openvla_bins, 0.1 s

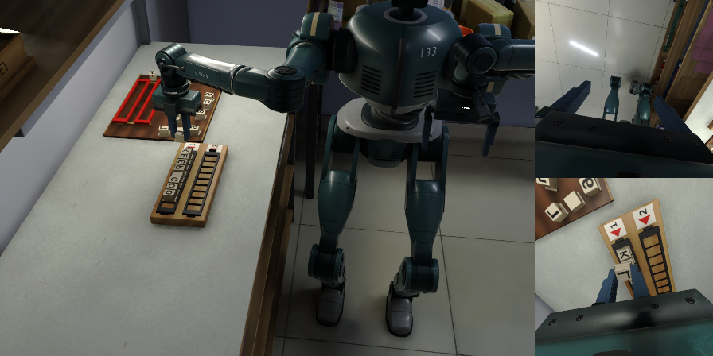R -222 -114 1537, 1 79 62, 96 17 -23, 24. L 387 -66 1241, 1 79 62, -98 -11 16, 110. Base. Camera 1790, -1 -79 -62

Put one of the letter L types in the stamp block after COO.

126 142 111 128 124 125 27 128 128 128 128 128 128 255 128 128 128
